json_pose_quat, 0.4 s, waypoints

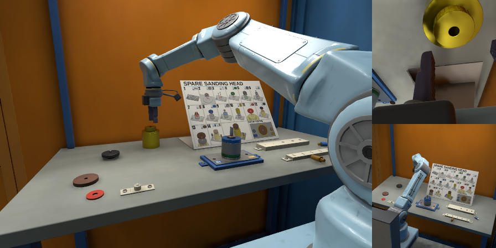R 695 148 113, 0 -1 -100, 99 10 0, 58. Camera -29 265 229, 93 -31 -18, -32 -95 -1
{"arm": {"position": [0.695, 0.148, 0.113], "rotation": [0.003, 0.670, 0.742, -0.001], "gripper": 0.058}}

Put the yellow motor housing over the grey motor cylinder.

{"arm": {"position": [0.697, 0.160, 0.083], "rotation": [0.004, 0.668, 0.744, -0.001]}}
